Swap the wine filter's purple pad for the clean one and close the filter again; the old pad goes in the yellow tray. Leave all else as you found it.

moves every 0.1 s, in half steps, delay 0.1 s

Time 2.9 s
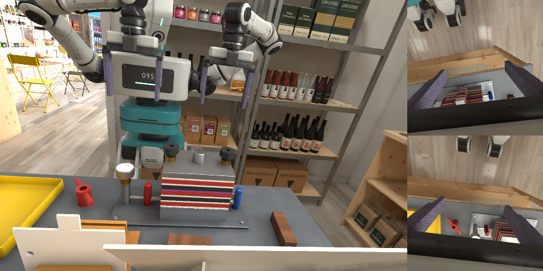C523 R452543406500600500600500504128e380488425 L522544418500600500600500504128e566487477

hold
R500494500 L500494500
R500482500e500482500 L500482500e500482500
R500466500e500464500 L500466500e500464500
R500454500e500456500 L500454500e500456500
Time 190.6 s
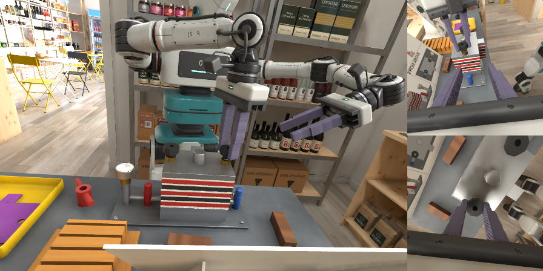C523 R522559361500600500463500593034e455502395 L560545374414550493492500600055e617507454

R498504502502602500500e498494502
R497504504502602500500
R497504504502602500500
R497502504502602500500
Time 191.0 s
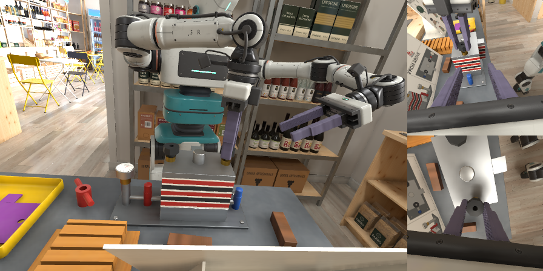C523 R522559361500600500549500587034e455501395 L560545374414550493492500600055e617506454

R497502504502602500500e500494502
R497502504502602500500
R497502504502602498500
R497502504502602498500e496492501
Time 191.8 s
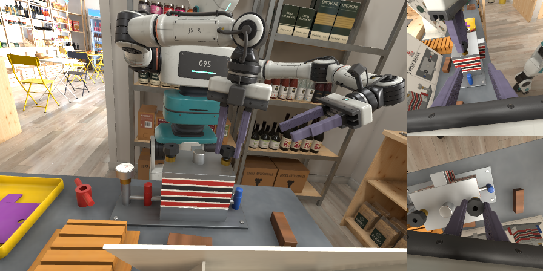C523 R522559361500600500588500452034e456497396 L560545374414550493492500600055e617507454

R499502504500602498500
R499502504500602498500
R499502504500602498500e498488502
R500502502500596498514
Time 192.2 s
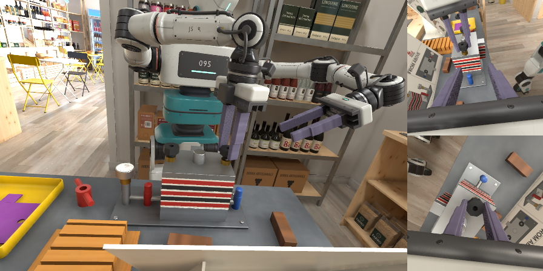C523 R522559361500600500529500404034e456496396 L560545374414550493492500600055e617507454

R500502502500560498500
R500502502500522500500
hold
hold
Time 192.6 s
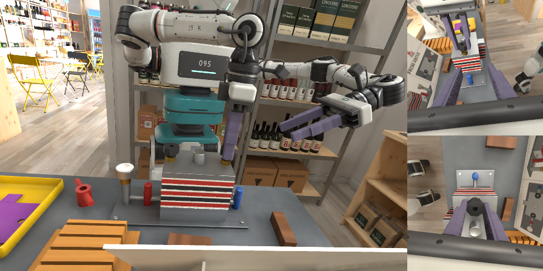C523 R522559361499600500492500400038e456495397 L560545374414550493492500600055e617507454

hold
hold
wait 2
R500500500500454500500
R500500500500408500500e496504499
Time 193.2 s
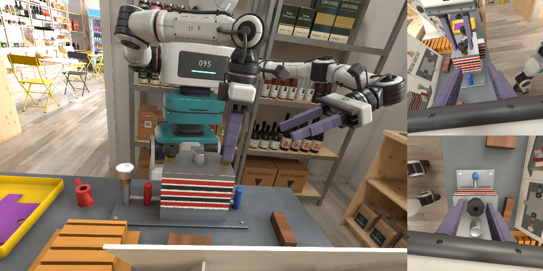C523 R521559361500600500497500400048e455496396 L560545374414550493492500600055e617507454

R500500500500392500500
R500498500500392500500
R500500500500392500500
R500502500500392500500e498506498
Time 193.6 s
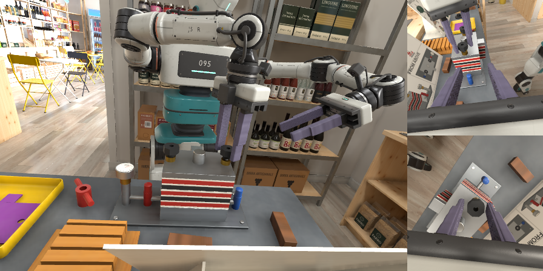C523 R522559361500600500564500423048e455497396 L560545374414550493492500600055e617507454

R500502500500392500500
R500498500500392500500
R500500498500392500500e500506500
R500500498500392500500
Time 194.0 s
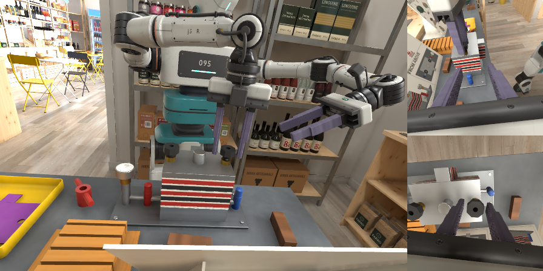C523 R522559361500600500600500496048e455499395 L560545374414550493492500600055e617506454

R500500500500390500500
R500500502500390502500e500506500
R500500500500392500500
R500500500500392500500
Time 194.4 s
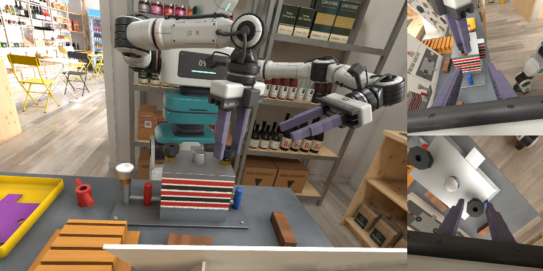C523 R521559361500600500570500572048e455501395 L560545374414550493492500600055e617507454

R500502500498392500500e500502498
R500500500498392500500
R500498500500392500500
R500500500500392500500e500502500
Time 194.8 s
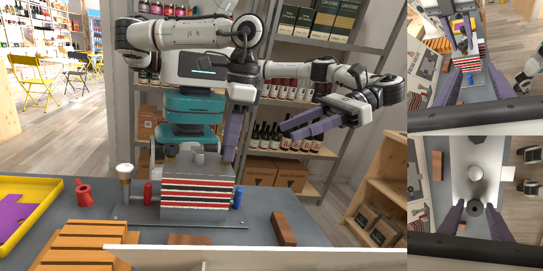C523 R522559361500600500483500599048e455502395 L560545374414550493492500600055e617507454

R500502498498392500500
R500500498498392500500
R500500500500392500500
R500500500500392500500e500502500
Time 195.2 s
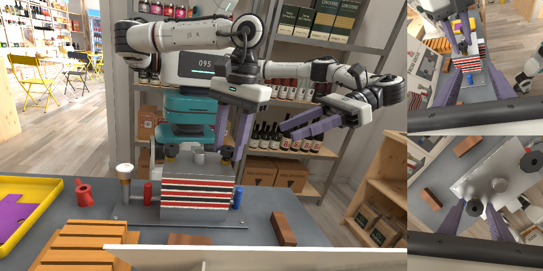C523 R522559361500600500422500562048e455503394 L560545374414550493492500600055e617507454

R500500500500390500500
R500500500500390500500
R500502500498392500500e500502498
R500500498498400500460
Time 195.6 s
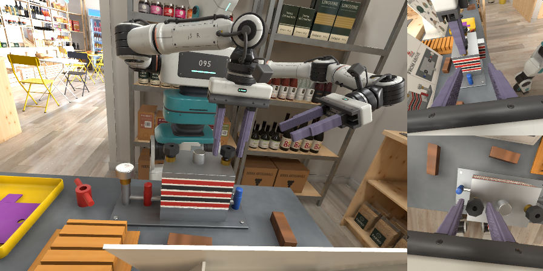C523 R522559361500600501401500483048e456504394 L560545374414550493492500600055e617507454

R500498500500440500460
R500500500500482500460
R500500500500498500460
R500500498500508500490
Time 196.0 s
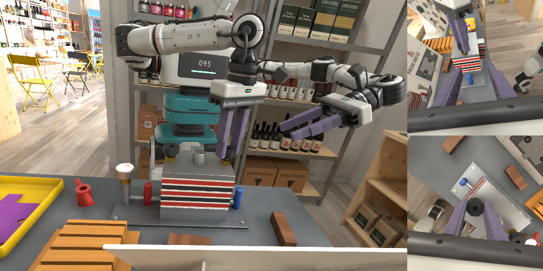C523 R522559361500600500420500440035e455505394 L560545374414550493492500600055e617507454

R500500498500548500490
R500500498500588500490e500490502
R500500498500604500500
R500500498500608500500
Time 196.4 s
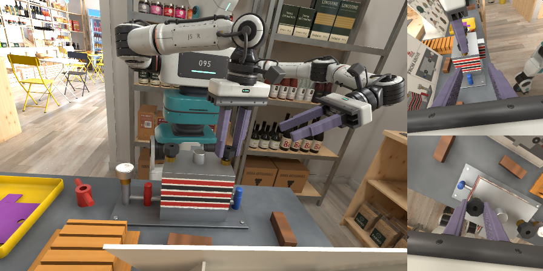C523 R522559361500600500404500471035e456504394 L560545374414550493492500600055e617507454

R498500498500610500500
R498500498500608500500e496494501
R498500498500608500500
R498500500500608500500
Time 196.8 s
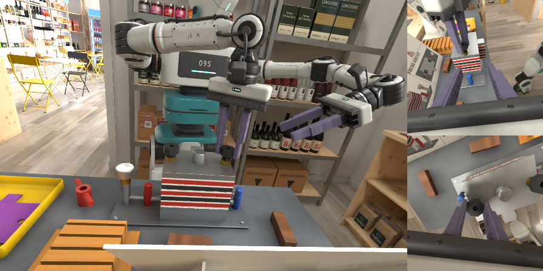C523 R522559361500600500414500551035e455503394 L560545374414550493492500600055e617507454

R498500500500608500500e500494500
R498500500502608500500
R498500500502610500500
R498500500502610502500e501492504
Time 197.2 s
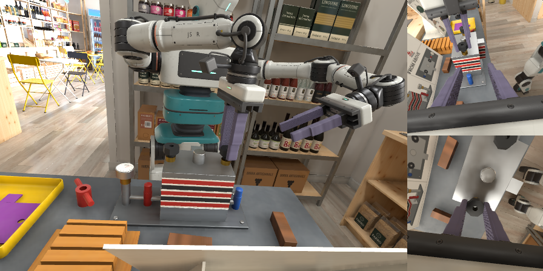C523 R522559361501600500491500600035e455502395 L560545374414550493492500600055e617507454

R498500500502608500500
R498500500500608500500
R498500500500608500500e498492502
R498500500502608500500
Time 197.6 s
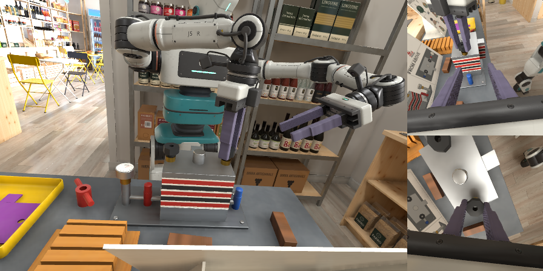C523 R522560361500600500568500574035e455501395 L560545374414550493492500600055e617507454

R498500500502608500500
R498500500500608500500e500490502
R500500500500608500500
R500500500500608500500
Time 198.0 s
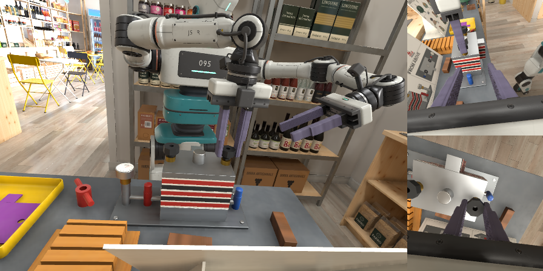C523 R522560361500600500600500510035e455499395 L560545374414550493492500600055e617507454

R500500500500608500500e502492502
R500500500500608500500
R500500500500608500500e499488504
R500500500500608500500
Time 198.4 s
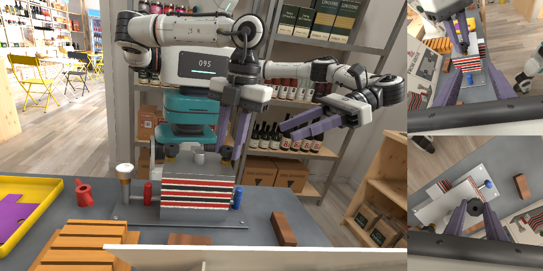C523 R522560361500600500567500426035e455497396 L560545374414550493492500600055e617507454

R500500500500608500500
R500500500500602500513e499490504
R500500500500564500500
R500500500500522500500
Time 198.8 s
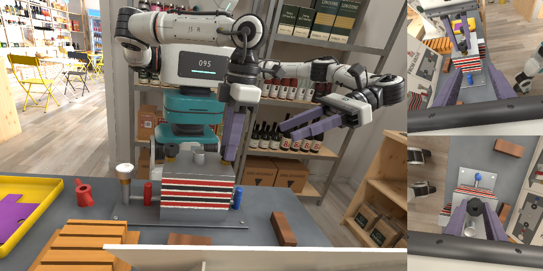C523 R522560361500600500496500400035e456495397 L560545374414550493492500600055e617507454

hold
hold
hold
hold
hold
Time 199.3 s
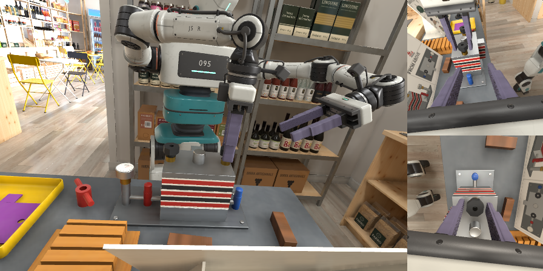C523 R522560361500600500492500400048e456495397 L560545374414550493492500600055e617507454

R500502500500454500500
R500500500500408500500
R500500500500392500500e498506498
R500500500500392500500
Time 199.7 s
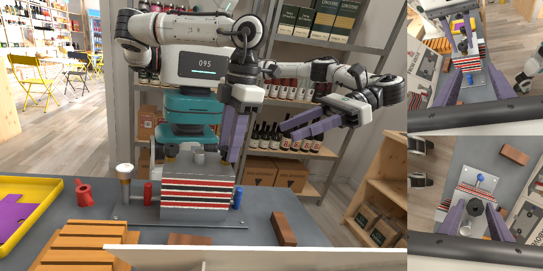C523 R522560361500600500537500407048e455497396 L560545374414550493492500600055e617507454

R500500500500392500500
R500500500500392500500e500508498
R500500500500392500500
R500500500500392500500
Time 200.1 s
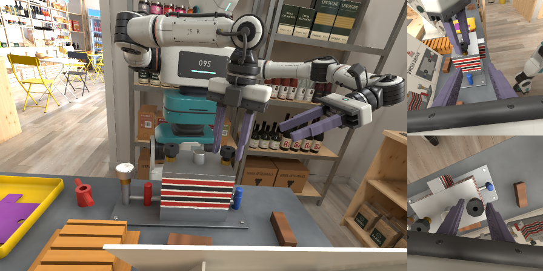C523 R522560361500600500594500465048e455499396 L560545374414550493492500600055e617507454

R500500500500392500500e502504498
R500500500500392500500
R500500500500390500500
R498502500500392502500e502504500
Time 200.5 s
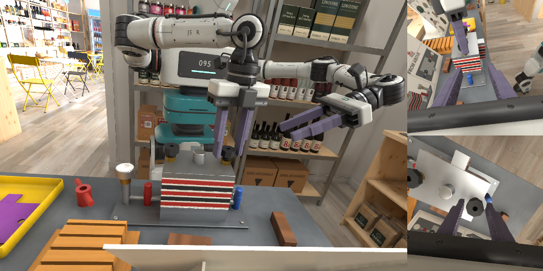C523 R522560361500600500589499546048e455500395 L560545374414550493492500600055e617507454

R500500500498392500500
R502498500498392500500
R500500500500392500500
R500502500500392500500e502502498
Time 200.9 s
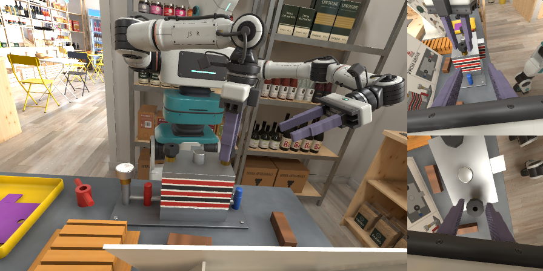C523 R522560361500600500515500599048e455502395 L560545374414550493492500600055e617507454

R500500500500392500500
R500498500498390500500
R500500500498390500500e500504498
R500500500500392500500
